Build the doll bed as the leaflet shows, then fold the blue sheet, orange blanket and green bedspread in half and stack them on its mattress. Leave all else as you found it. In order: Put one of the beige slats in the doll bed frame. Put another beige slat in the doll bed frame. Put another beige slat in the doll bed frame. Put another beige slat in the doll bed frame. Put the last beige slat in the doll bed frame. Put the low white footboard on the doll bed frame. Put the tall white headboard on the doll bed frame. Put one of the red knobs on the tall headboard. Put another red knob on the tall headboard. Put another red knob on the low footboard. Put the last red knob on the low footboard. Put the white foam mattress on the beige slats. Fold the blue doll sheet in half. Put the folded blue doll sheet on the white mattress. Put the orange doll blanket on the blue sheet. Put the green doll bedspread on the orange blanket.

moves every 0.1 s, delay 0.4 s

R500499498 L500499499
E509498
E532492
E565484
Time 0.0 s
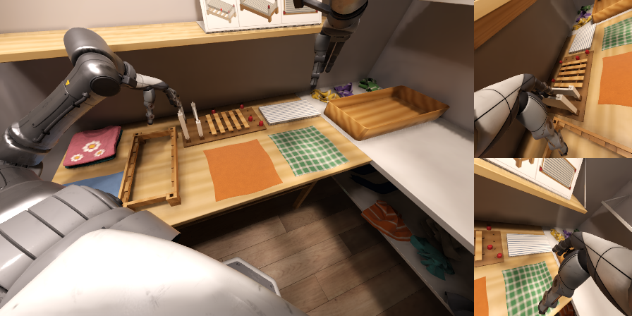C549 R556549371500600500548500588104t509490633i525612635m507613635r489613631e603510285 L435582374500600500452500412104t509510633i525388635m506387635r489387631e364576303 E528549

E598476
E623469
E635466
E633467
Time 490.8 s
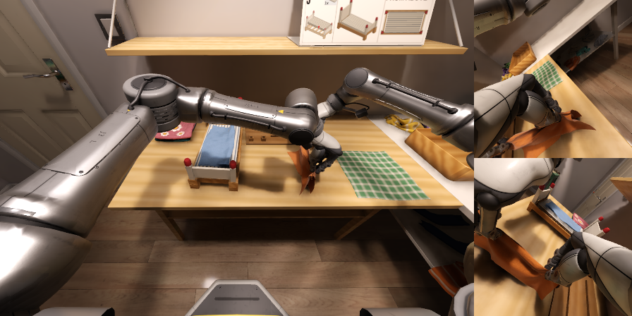C545 R566602376500600504400500505000t517540635i526553635m507556636r488551632e631553299 L565602337500600500400500505000t517460635i525447635m507448636r489449631e451544335 E500545

R495504499t502518494 L495505499t502480493
R497502499500500500500t502518494 L496503499t502480493e500499500
Rt502518494e497498504 Lt502480493e500498500
Rt502518494 Lt502480493
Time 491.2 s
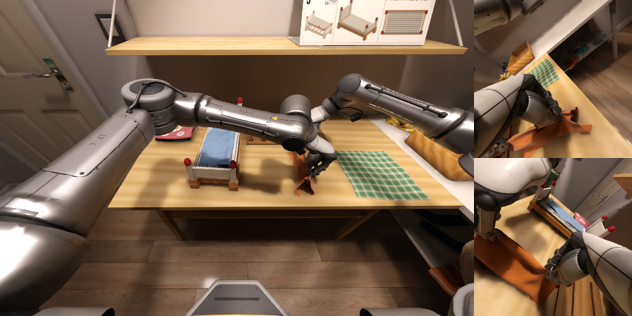C545 R564606376500600502400500505000t517540635i526553635m507556636r488551632e630555300 L562606336500600500400500505000t517460635i525447635m507448636r489449631e449546336 E500545

Rt502518494 Lt502480493
Rt502518494 Lt502480493
Rt502518494 Lt502480493
R498496499t502518494 L499495500t502480493
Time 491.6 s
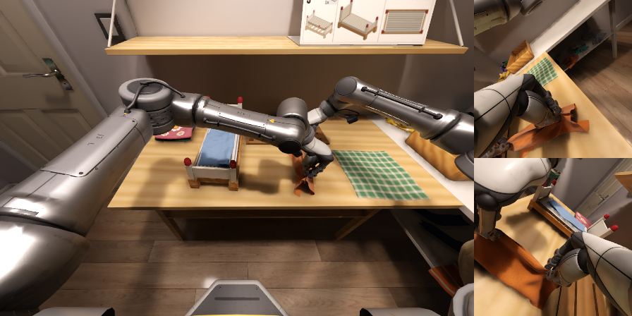C545 R563607376500600502400500505000t517540635i526553635m507556636r488551632e630554301 L561607336500600500400500505000t517460635i525447635m507448636r489449631e448545336 E500545

R498491500501500500500t502518494 L498491501t502480493
R498485502502500500500t502518494 L497486502t502480493
R497480503503500499500t502518494 L497481503t502480493
R496477504504500499500t502518494 L497477504t502480493
R497476504504501500500t502518494 L496476505t502480493
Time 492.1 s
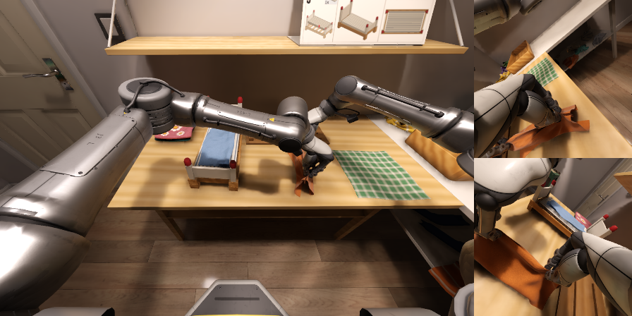C545 R563605376500600503400499505000t517540635i526553635m507556636r488551632e630554301 L561605337500600500400500505000t517460635i525447635m507448636r489449631e448544336 E500545

R497476504504501500500t502518494 L496475505501500500500t502480493
R496476505504500500500t502518494 L496476505t502480493
R494477505504500500500t502518494 L494477505501501500500t502480493
R491478505504500500500t502518494 L490479505t502480493
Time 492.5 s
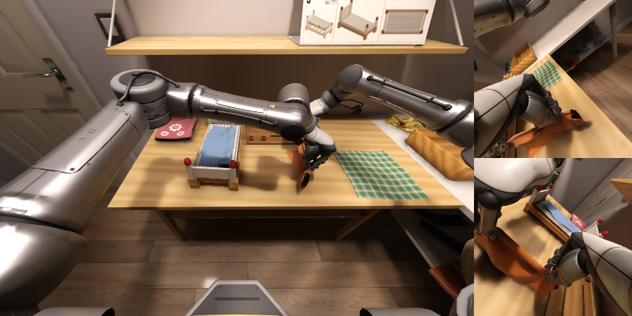C545 R562596379500600508400500505000t517540635i526553635m507556636r488551632e629550301 L560596339500600500400500505000t517460635i525447635m507448636r489449631e447539335 E500545

R486481505504500500500t502518494 L485482506t502480493
R481484506504501499500t502518494 L480486507t502480493e485491499
R477487507505501499500t502518494 L477487508501501500500t502480493e481493499
R475488507505501500500t502518494 L475488508t502480493e480497499
